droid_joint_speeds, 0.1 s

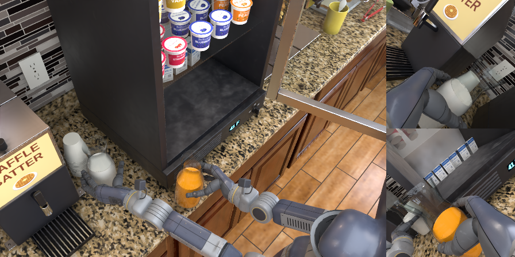R joints -102 67 113 81 -52 13 65, 504 163 107, 67 69 -28, 72 -70 0, 77, tips 14 4 124, 22 95 126, 5 95 125, -12 95 122, -27 90 109. L joints 17 27 -5 63 10 -6 78, 723 317 107, 89 -44 -14, -44 -90 0, 96, tips 15 11 123, 21 -105 125, 4 -105 125, -12 -106 122, -28 -104 103. Torso joints 656. Camera 118 587 1051, 43 -48 -77, -73 -69 2

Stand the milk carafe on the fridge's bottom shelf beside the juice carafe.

[0.00, 0.00, 0.00, 0.00, 0.00, 0.00, 0.00, 0.36, 0.000, 0.000, 0.000, 0.000, 0.000, 0.000, 0.000, 0.000, 0.000, 0.000, 0.000, 0.000, 0.000, 0.000, 0.000, -0.19, 0.12, 0.20, -0.25, -0.09, 0.12, 0.01, 0.03, 0.000, 0.000, 0.000, 0.000, 0.031, 0.004, 0.000, 0.000, 0.000, 0.000, 0.010, 0.001, 0.000, 0.000, 0.000, 0.000]
